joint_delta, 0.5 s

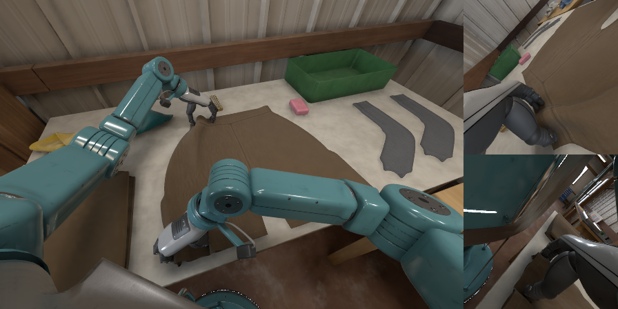R joints 77 -3 -88 106 79 -65 -23, 238 151 16, 0 0 -100, -61 79 0, 52, tips 15 11 125, 21 79 126, 4 79 125. L joints 64 29 -18 59 63 -82 -52, 650 312 17, 0 0 -100, -61 79 0, 55, tips 15 -10 125, 21 -81 125, 4 -81 125. Torso joints 208. Base. Head 20 50. Camera 183 26 456, 60 22 -77, 34 -94 0

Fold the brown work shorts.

R498511500504502501493448t503540489i499474494m500486496 L507491495486495505498446t503460490i499525495m500513497 B500500500
